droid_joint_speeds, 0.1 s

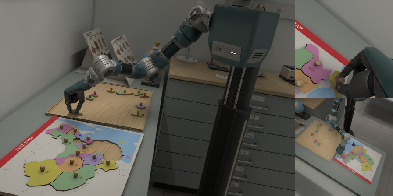R joints 19 31 -17 94 4 -84 61, 565 -317 80, 0 2 -100, 71 -71 -1, 1, tips 15 35 125, 16 58 126, 6 44 65, -10 43 57, -22 42 52. Torso joints 777. Base. Camera 1080 677 564, -63 -70 -33, -76 63 14

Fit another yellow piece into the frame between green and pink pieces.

[0.50, -0.83, -0.17, -0.61, -0.87, -0.86, 1.04, 1.00, 0.000, 0.000, 0.000, 0.000, 0.000, 0.000, 0.000, 0.000, 0.000, 0.000, 0.000, 0.000, 0.000, 0.000, 0.000, 0.000, 0.000, 0.000, 0.00]
